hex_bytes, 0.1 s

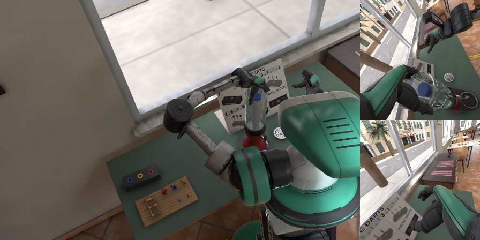R 408 1197 1081, -44 64 63, 82 0 57, 63, tips 15 8 124, 24 85 126, 7 86 125, -10 40 66, -22 39 59. L 177 1111 952, -1 100 0, -63 0 -77, 93, tips 17 6 125, 22 -104 125, 4 -100 125, -12 -98 121, -28 -105 101. Base. Camera 2325, -12 79 60, 99 15 0

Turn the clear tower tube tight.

80080080080080080058D8008008008008008008008008008008008008008008008027FA8008017F8A132F87E280C8028047F380180680C804800800800800800800800800800
